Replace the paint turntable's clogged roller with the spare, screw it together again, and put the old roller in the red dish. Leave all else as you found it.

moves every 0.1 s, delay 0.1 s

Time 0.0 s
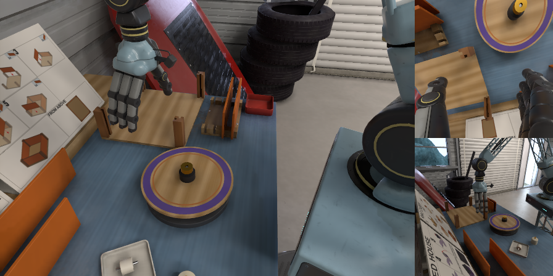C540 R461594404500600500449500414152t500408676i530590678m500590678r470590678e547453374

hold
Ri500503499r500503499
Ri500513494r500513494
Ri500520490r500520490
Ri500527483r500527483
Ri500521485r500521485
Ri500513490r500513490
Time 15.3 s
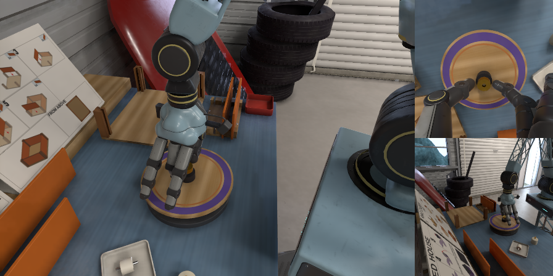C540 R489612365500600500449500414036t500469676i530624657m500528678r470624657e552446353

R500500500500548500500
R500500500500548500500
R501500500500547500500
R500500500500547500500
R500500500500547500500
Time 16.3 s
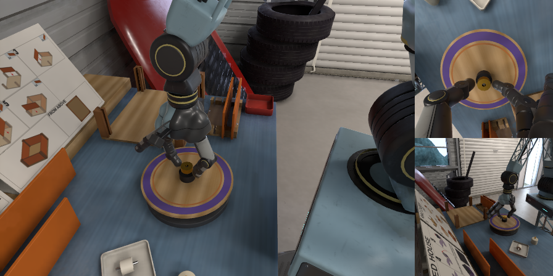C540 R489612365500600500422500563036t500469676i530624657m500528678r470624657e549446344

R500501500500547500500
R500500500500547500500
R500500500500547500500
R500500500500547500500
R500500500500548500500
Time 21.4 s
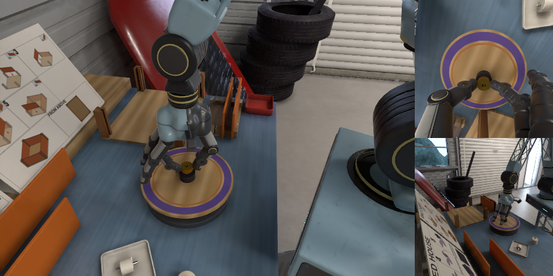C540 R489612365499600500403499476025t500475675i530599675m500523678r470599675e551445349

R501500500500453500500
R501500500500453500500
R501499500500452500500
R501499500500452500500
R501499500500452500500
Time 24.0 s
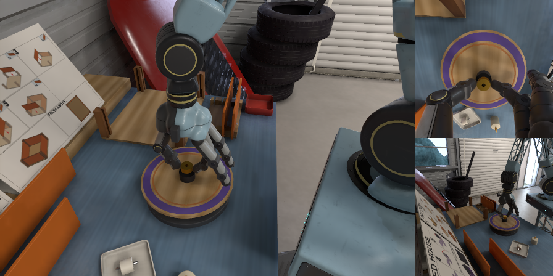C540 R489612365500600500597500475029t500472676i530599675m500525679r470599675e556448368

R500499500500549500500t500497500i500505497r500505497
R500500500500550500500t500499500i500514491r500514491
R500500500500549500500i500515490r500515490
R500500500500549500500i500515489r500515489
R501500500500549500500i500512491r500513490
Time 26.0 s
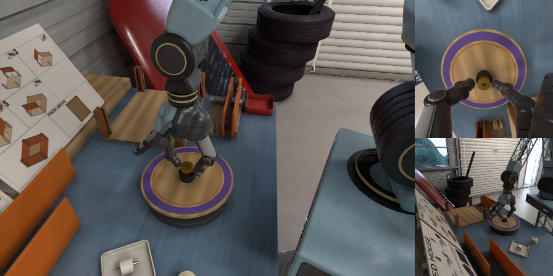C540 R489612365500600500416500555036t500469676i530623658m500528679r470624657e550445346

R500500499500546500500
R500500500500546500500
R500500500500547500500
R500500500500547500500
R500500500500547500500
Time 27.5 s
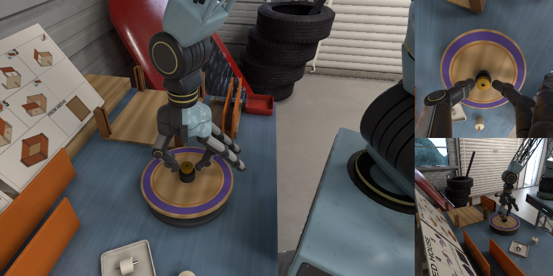C540 R489612364500600500600500497036t500469676i530623658m500528679r470624657e545447330

R500500500500536500500
R501500501500516500500
hold
hold
Ri500501499m500498500
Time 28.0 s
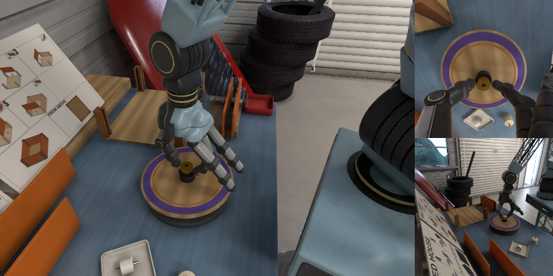C540 R489612365500600500590500457036t500469676i530623658m500528679r470624657e543448325

Rt500504500m500495500
Rt500505500m500494500
Rt500505500i500502498m500494499
Rt500505500m500494499
Rt500501500m500496499
Rt500504498i500500499m500492497r500497503
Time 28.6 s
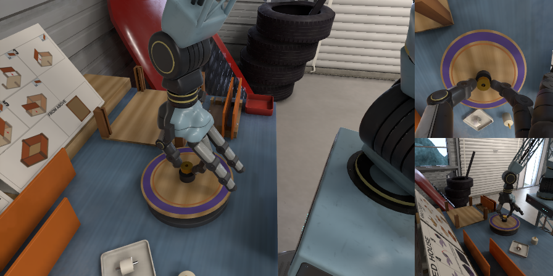C540 R489612365500600500590500457026t500473676i530622659m500523679r470624657e543448325

Rt500507497i500496503m500487495r500493506
Rt500508497i500493506m500486495r500493506
R500500500500486500500i500494505r500492506
R500499500500467500500t500508498i500495503r500492506
R500499500500454500500i500496503r500492506
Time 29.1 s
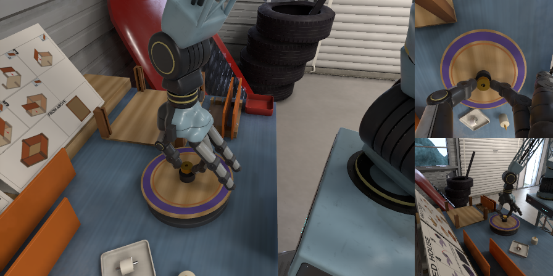C540 R489612365500600500595500469025t500474675i530613667m500522678r470616664e543448326

R500499500500451500500i500496503r500492505
R500499500500450500500i500495503r500492505
R500499500500450501500i500498501r500492505
R500499500500451501500r500492505
R500499499500452500500i500497502
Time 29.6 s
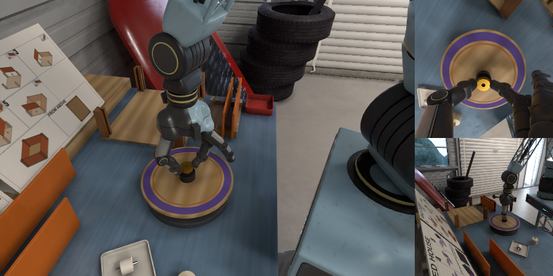C540 R489612365500600500584500554025t500474676i530607671m500522678r470604672e545446333

R500500499500452500500
R500499499500452500500
R501499500500453500500
R501499500500453500500i500501499m500486495
R501499499500453500500
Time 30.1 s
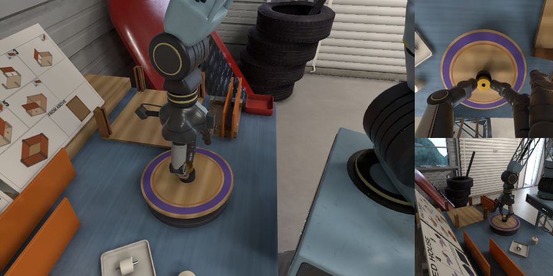C540 R489612365500600501513499599024t500474676i530603673m500522678r470599675e547446338

R501499499500453500500i500500499
R501500500500453500500i500497501
R501499500500453500500i500495502
R501499500500453500500i500494503
R501499500500453499500i500494503
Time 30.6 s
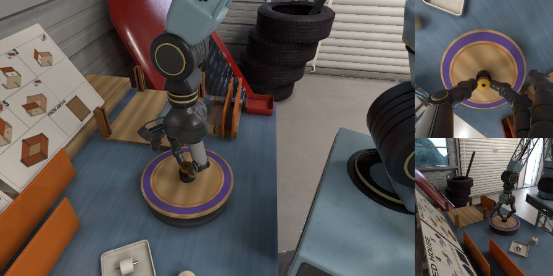C540 R489612365499600501434499575025t500475676i530600674m500522678r470599675e549445343

R501499500500453499500
R501500500499452500500
R501499500499452500500
R501499500500453500500
R501499500500453500500
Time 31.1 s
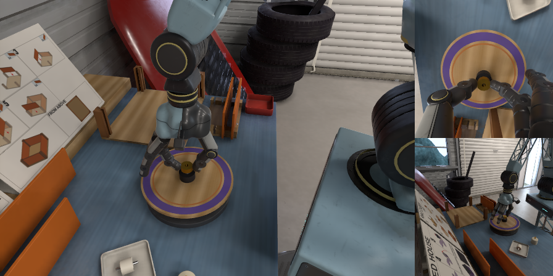C540 R489612365500600500400500499025t500475676i530596676m500522678r470599675e551445347

R501499500500453500500
R501499500500453500500
R501499500500453500500
R501499501500453500500
R501499501500453500500
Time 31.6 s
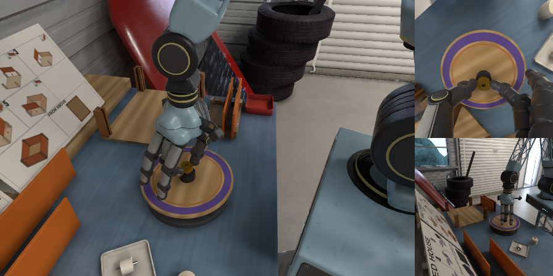C540 R489612364500600500435499424025t500475676i530596676m500522678r470599675e552446352

R501499500501452500500
R500499500501452500500
R500499500500451500500
R500499501500451500500
R500499501500451500500
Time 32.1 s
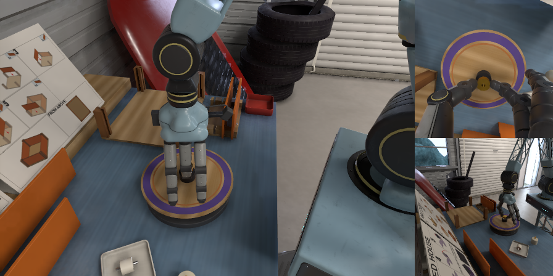C540 R489611364500600500516500401025t500475676i530596676m500522678r470599675e553446357

R500499500500450500500
R500499500500450500500
R500499500500450500500
R500499500500450500500
R500499500500454500500
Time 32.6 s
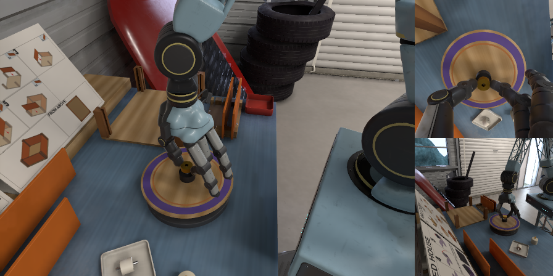C540 R489611364500600500587500451025t500474676i530596676m500522678r470599675e555447364

R500499500500471500500
hold
hold
hold
hold
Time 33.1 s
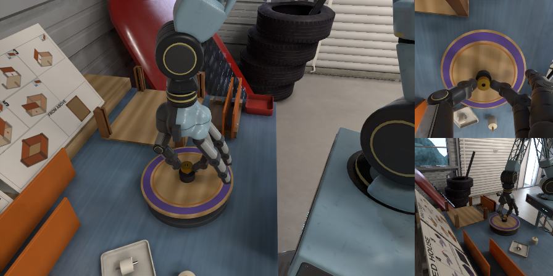C540 R489611365501600500599499483024t500474676i530596676m500522678r470599675e556448368

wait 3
R500499500500499500500t500505498m500490497
Rt500502499m500497499e502500504
R500499500500499500500t500499500m500501500
R500499500
R500499499500503500500t500499500m500501500
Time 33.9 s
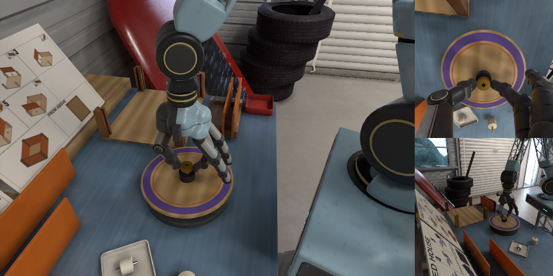C540 R489611365501600500599499484027t500473676i530596676m500524678r470599675e556448369

R500499500500510500500t500499500
R500500500500526500500t500496500m500503500
R500500500500541500500t500496500
R500500500500549500500t500498500i500508496m500504500r500507496
R501500500500550500500i500517491r500514491
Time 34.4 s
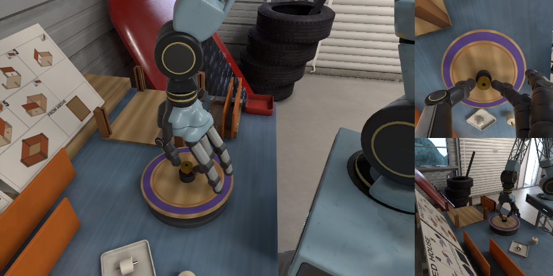C540 R489611364500600500583500444034t500470676i530596676m500527679r470599675e556447366

R501500500500549500500i500519489r500519487
R500499500500549500500i500515490
R500499500500549500500i500509493r500512491
R500500500500549500500i500507494r500507494
R500500500500549500500i500505496r500504496
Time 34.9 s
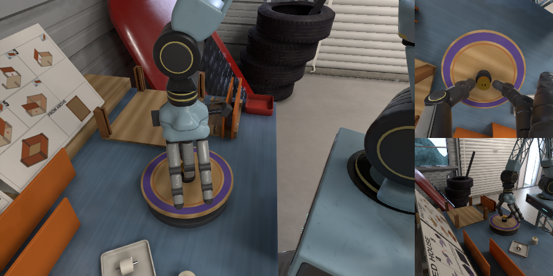C540 R489611364500600500509500400036t500469676i530618663m500529679r470622660e554446359

R500500500500549500500r500501499
R500500500500548500500i500505496r500505496
R501500500500548499500i500503497r500505496
R501500500500547499500i500502498
R500500500500547500500i500503497
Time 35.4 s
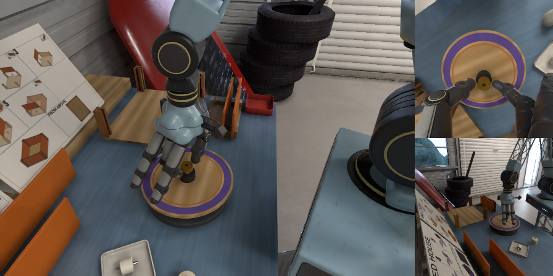C540 R489611364500600500429500430036t500469676i530622659m500529679r470624657e553446353

R500500500500547500500r500501499
R500500500500547500500
R500500500500546500500
R500500500500546500500
R500500500500547500500
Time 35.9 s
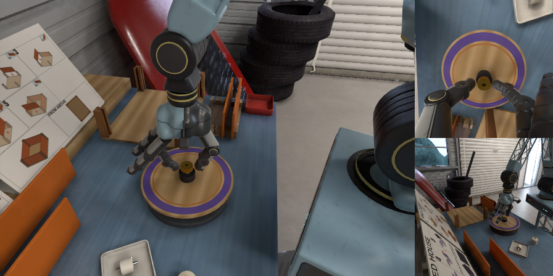C540 R489611364500600500400500506036t500469676i530622659m500529679r470623658e551445349

R500500500500547500500
R500499500500547500500
R500499500500546500500
R500500500500546500500
R500500500500547500500
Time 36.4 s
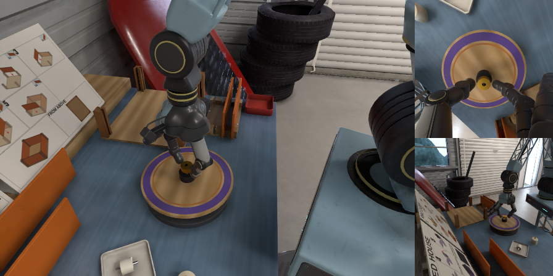C540 R489611365500600500439500579036t500469676i530622659m500529679r470623658e550445344

R500500500500547500500
R500500500500547500500
R500500500500547500500
R500500500500547500500
R501500500500546500500
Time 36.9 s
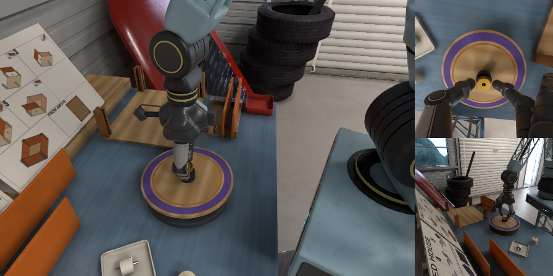C540 R489611365500600500519500598036t500469676i530622659m500529679r470623658e549445340

R501500500500546500500
R500500500500547500500
R500500500500548499500
R500500500500549499500
R500500500500549500500
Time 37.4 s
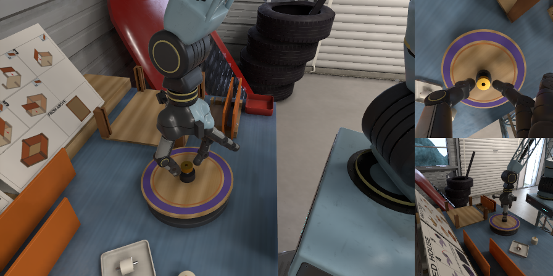C540 R489611365500600500587500550036t500469676i530622659m500529679r470623658e547446335

R500500500501548500500
R500500500500548500500
R500500500500549500500
R500500500500539500500
R500500500500519500500
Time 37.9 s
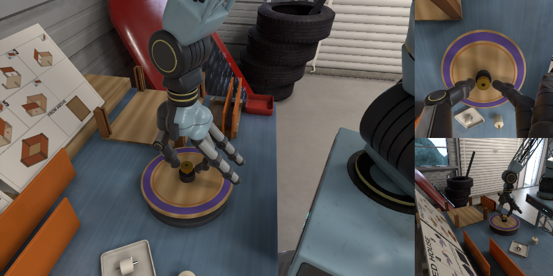C540 R489611365500600500594500465036t500469676i530622659m500529679r470623658e545446329

hold
R500500501500500500500
R500500500
hold
Rt500504500i500503498m500495500
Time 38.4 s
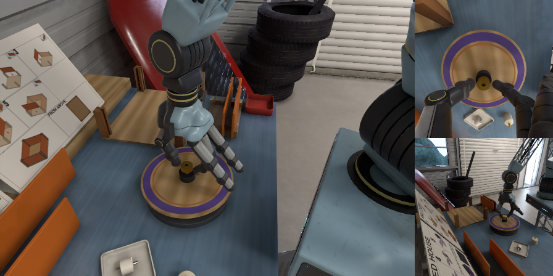C540 R489611365500600500590500456036t500469676i530622659m500529679r470623658e544447328

Rt500505500m500494500
Rt500505500m500494500
Rt500505500m500494500
Rt500501500m500498499
Rt500504498i500498502m500493497r500500499
Rt500507497i500493506m500488495r500496503
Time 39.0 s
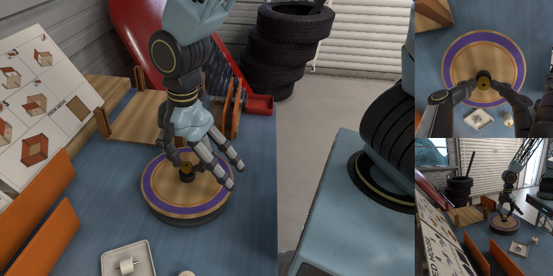C540 R489611365500600500590500457027t500473676i530624657m500523679r470623658e545447328

Rt500509497i500493506m500486495r500493506
R500500500500489500500i500492506r500493505
R500499500500470500500i500492506r500494504
R500499500500456500500i500492506r500495503
R500499500500451500500i500492505r500492505
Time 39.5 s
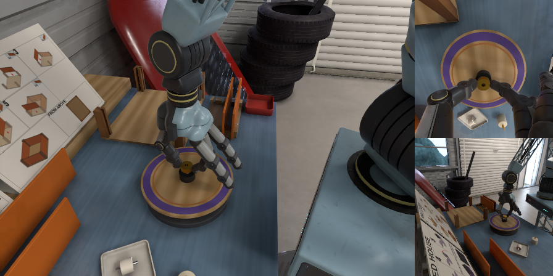C540 R489611365500600500597500474025t500474676i530615665m500522678r470612667e545447329

R500499500500451500500i500492505r500492505
R500499500500451500500i500492505r500492505
R500499499500452500500i500492505
R500499499500453500500i500493504r500497502
R500499500500453500500
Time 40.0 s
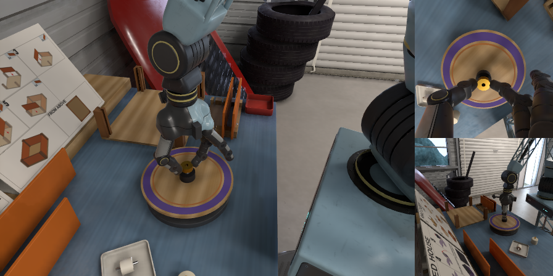C540 R489611365500600500582500558024t500475676i530603673m500522678r470602674e547446335

R500499500500453500500
R501499499500453500500i500498501r500501499
R501499500500453500500
R501499500499452500500
R501499500499452500500i500499500r500498501
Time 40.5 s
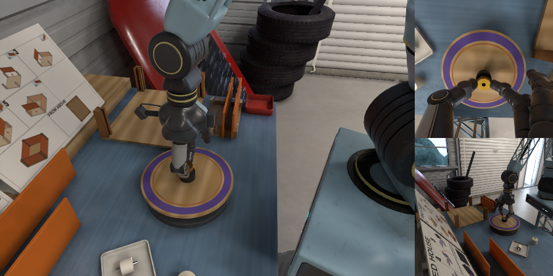C540 R489611365500600501510499599024t500475676i530598675m500522678r470601674e549445340

R501499500500453500500
R501499499500453500500
R501499500500453500500i500498501r500498501
R501499500500453500500
R501499500500453500500
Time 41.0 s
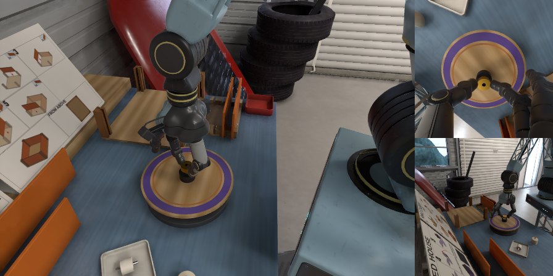C540 R489611365500600500432500573024t500475676i530596676m500523678r470599675e550445344

R500499500500453500500
R501499500500452500500
R501499500500452500500
R501499500500453499500
R500499500500453499500
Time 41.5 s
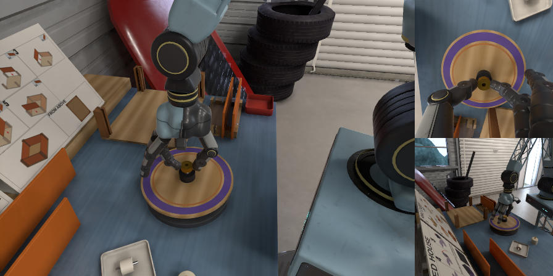C540 R489611365499600500400499496024t500475676i530595677m500523678r470598675e552445348

R500499500500453500500
R501499500500453500500
R501499500500453500500
R500499500500453500500
R501499500500453500500
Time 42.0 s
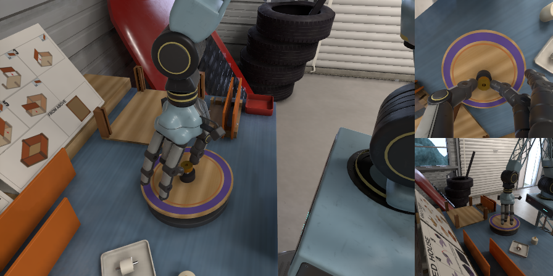C540 R489611364500600500437500422024t500475676i530595677m500522678r470598675e553445353

R500499500500452500500
R500499500500452500500
R500499500500452500500
R500499500500452500500
R500499500500451500500
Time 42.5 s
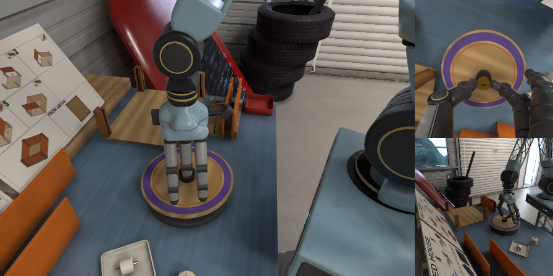C540 R489611364500600500518500402024t500475676i530595677m500522678r470598675e554446358

R500499500500451500500
R500499500500451500500
R500500500500451500500
R500500500500451500500
R501499500500463500500
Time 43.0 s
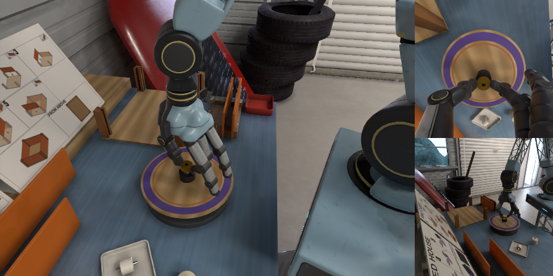C540 R489611364500600500588500452024t500475676i530595677m500522678r470598675e556447365

R500498500500482500500
R500498500
hold
hold
R500499500
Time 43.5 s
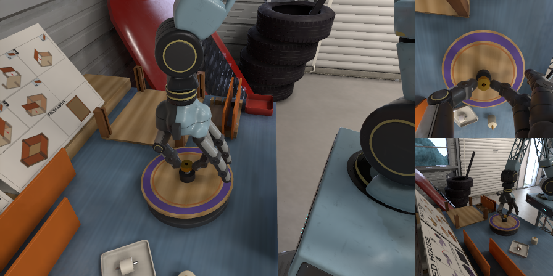C540 R489610364501600500599499484024t500475676i530595677m500522678r470598675e557448369

hold
R500495500e506499503
R500490500e512498504
R499485501500503500500e514496500
R496483501500508500500e511495493
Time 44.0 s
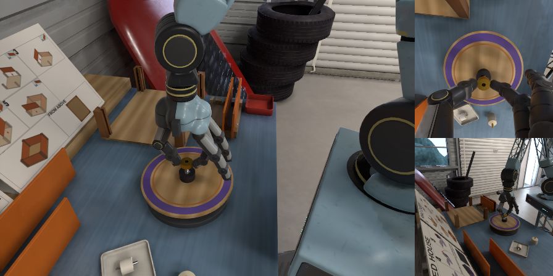C540 R489607365500600500599500483024t500475676i530595677m500522678r470598675e560447369

R486486505500520500500
R472491510500533500500
R463496513500542500500
R460500514500544500500
R462502514500544500500
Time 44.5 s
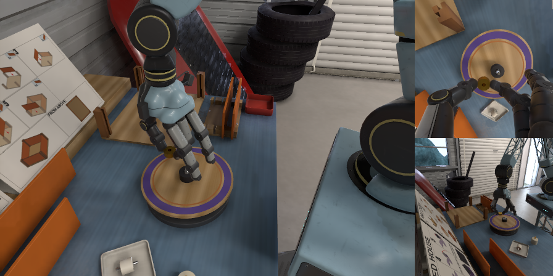C540 R477602369501600500578499437024t500475676i530595677m500522678r470598675e557448369

R461506514500544501500
R462510514500545501500
R463518513501545500500
R464527513501545500500
R470538510501533501500
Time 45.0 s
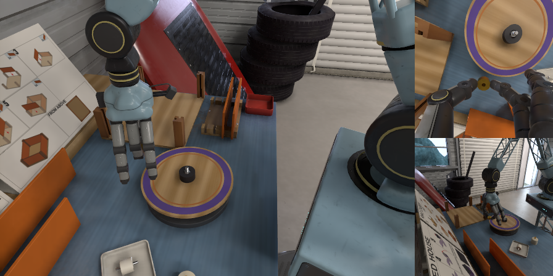C540 R458608376501600500508499400024t500475676i530595677m500522678r470598675e540455372

R479547507500516501500
R489545504
R495536502
R500522500
R501512500
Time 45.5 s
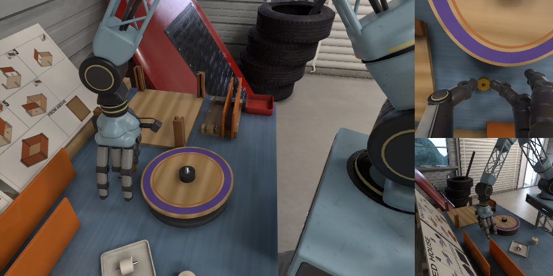C540 R449629379501600499486499401024t500475676i530595677m500522678r470598675e521467377

R501506500
R500503500
hold
R500500500
hold
hold
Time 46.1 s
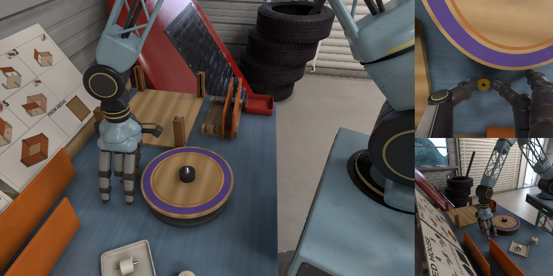C540 R450631379500600500486500401024t500475676i530595677m500522678r470598675e519469378

Rm500487496r500499500
Rt500504499m500494498
Rt500499500m500500501r500501500
Rm500501500r500501500
Rt500499500
Rt500499500m500500499
R500498500500499500500t500498500m500501500
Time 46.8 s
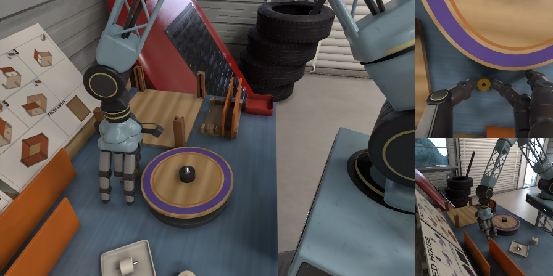C540 R450631379500600500486500401028t500473676i530595677m500524679r470599675e519469378

R500490500t500494500i500504498m500506500r500503498
R501479500500501500500t500491500i500517491m500509500r500514492
R507468497500506500500t500490500i500522486m500511500r500519487
R514462495500511500500i500520487r500518487
R526461491500514500500i500514490
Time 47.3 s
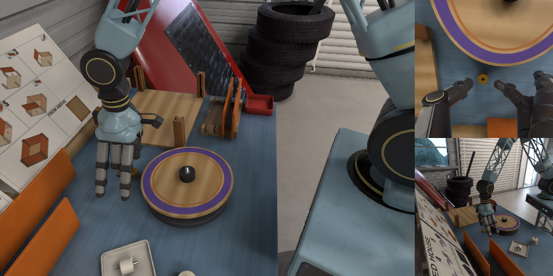C540 R451622378500600500482500402047t500464676i530612667m500534679r470614666e524465376

R537465487500515500500i500508493r500508493
R545471484500516499500i500504496r500507494
R548476483500516499500i500504496r500507494
R549480482500516499500i500505496r500507494
R549483482499515499500
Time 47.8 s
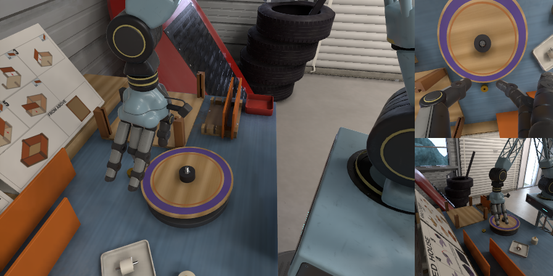C540 R472606371499600501455500410052t500461676i530620661m500537679r470620661e545450362

R544489484499514499500i500504496
R536497488499511499500
R521507493499507499500i500501499
R508514497500503499500
R501512499
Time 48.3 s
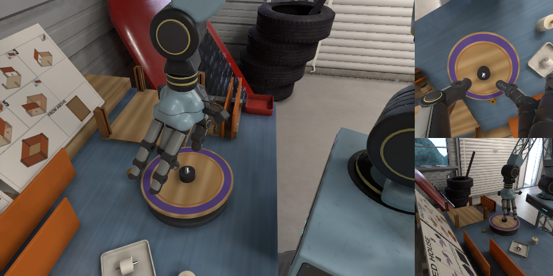C540 R489604364499600500439499421052t500461676i530625656m500537679r470624657e560443351

R500504500500500499500
hold
hold
hold
hold
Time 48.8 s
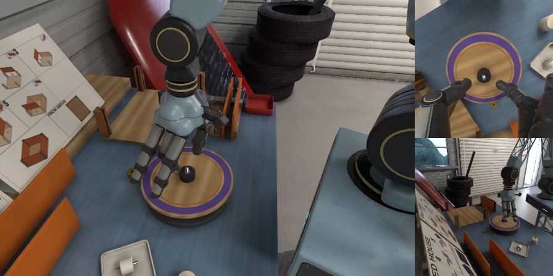C540 R489606364500600500439500421052t500461676i530625657m500537679r470624657e558444352

R500500500
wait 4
R500501500
hold
hold
hold
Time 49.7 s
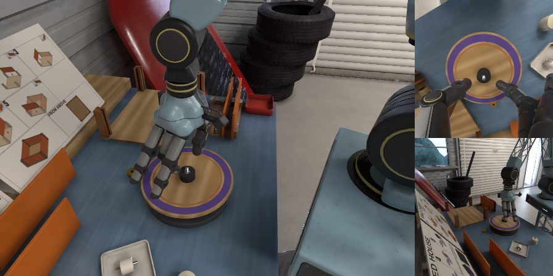C540 R489606364500600500439500421052t500461676i530625657m500537679r470624657e558444352

R500507500
R499515500
R499521501
R499521500
R500517499
R500512500
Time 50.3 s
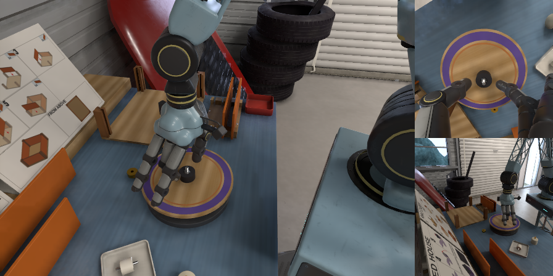C540 R489613365500600500439500421052t500461676i530625657m500537679r470624657e551447356

R501507500
R501505500
R500503500
hold
hold
